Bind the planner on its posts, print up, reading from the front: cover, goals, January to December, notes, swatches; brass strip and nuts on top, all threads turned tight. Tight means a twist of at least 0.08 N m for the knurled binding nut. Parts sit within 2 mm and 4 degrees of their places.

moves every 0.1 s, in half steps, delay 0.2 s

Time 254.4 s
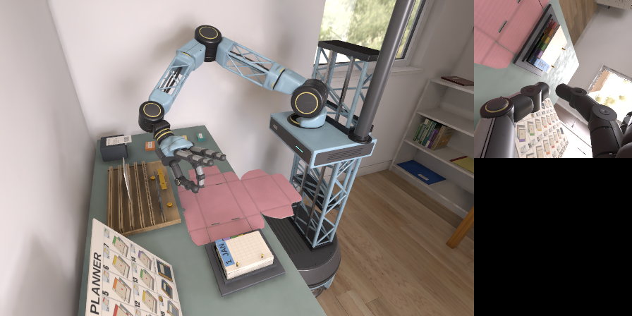C534 R467632415558560445564424485007t500483676i530624657m500514679r470622660e471549552

R427488552510474527500
R428488554510474527500
R426488555510474527500
R426488555508474529500
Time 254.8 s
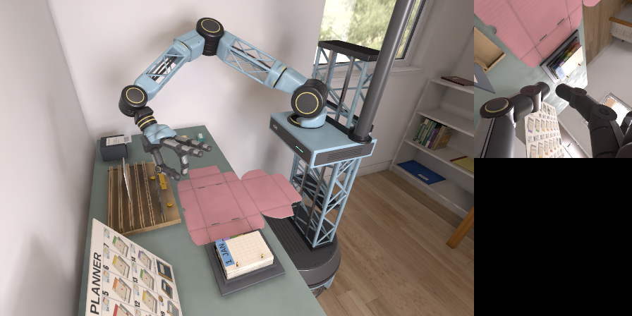C534 R453630426555572458577437493007t500483676i530625657m500514679r470622660e472544549

R428488554508474529500
R428488554511474529500
R428490554511476529500
R428490554510476527500
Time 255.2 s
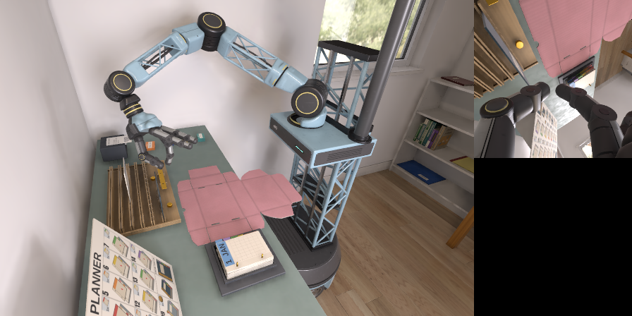C534 R437627438546584472589454506007t500483676i530625657m500514679r470622660e473539546

R428488557510474527500
R426490555509474530500
R422494553509476530500
R419498551510476527500
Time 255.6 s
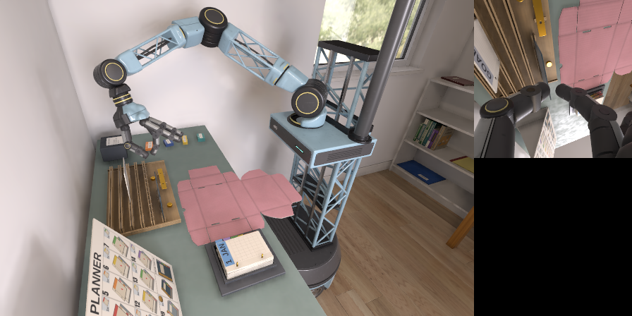C534 R422625450532594485594471521007t500483676i530625657m500514679r470622660e475535544

R411514537509480523500
R410528518507484520500
R426536499504490512500
R447534488
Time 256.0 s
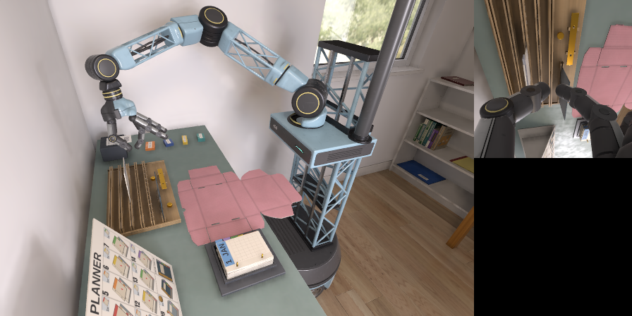C534 R401627460515599495593487535007t500483676i530625657m500514679r470622660e474536541

R472522488
hold
R500502500
Re499502506
